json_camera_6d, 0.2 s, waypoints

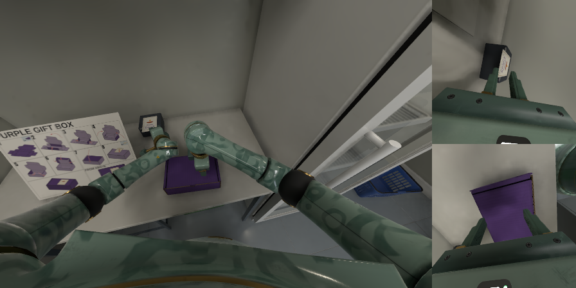R -53 77 585, -3 46 89, 10 88 -46, 80. L -318 -58 723, -61 -38 70, -7 -85 -53, 24. Base. Head 5 52. Camera 1493, 0 -62 -78
{"right": {"position": [-0.053, 0.077, 0.585], "rotation": [0.994, -0.081, 0.072, 0.105, 0.882, -0.459], "gripper": 0.080}, "left": {"position": [-0.318, -0.058, 0.723], "rotation": [-0.790, 0.370, -0.488, -0.072, -0.848, -0.526], "gripper": 0.024}, "base": [0.000, 0.000, 0.000], "head": [0.089, 0.901]}

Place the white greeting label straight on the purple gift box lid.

{"right": {"position": [-0.053, 0.077, 0.585], "rotation": [0.994, -0.081, 0.072, 0.105, 0.882, -0.459], "gripper": 0.080}, "left": {"position": [-0.318, -0.058, 0.723], "rotation": [-0.791, 0.373, -0.485, -0.076, -0.847, -0.527], "gripper": 0.024}, "base": [0.000, 0.000, 0.000], "head": [0.091, 0.901]}
